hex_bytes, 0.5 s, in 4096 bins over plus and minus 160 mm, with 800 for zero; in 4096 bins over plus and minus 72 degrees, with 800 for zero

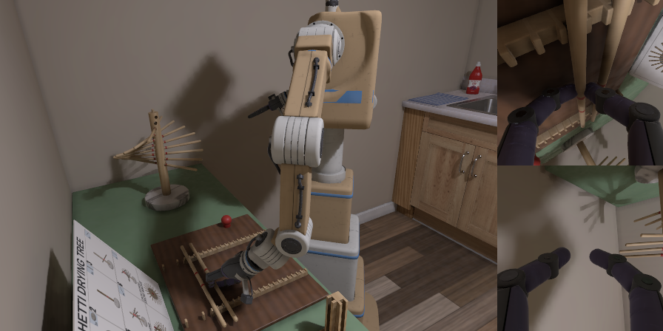R -4 369 1429, -88 44 16, -23 -11 -97, 19, tips 0 -18 146, 0 17 147. L -117 618 664, -62 71 34, -77 -49 -41, 4, tips 0 11 145, 0 -10 146. Base. Camera 654, -2 39 92, 100 5 0

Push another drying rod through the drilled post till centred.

800800800800800800D938008008008008008007108CD71A800800800FFF80080080080080C7FF800800800
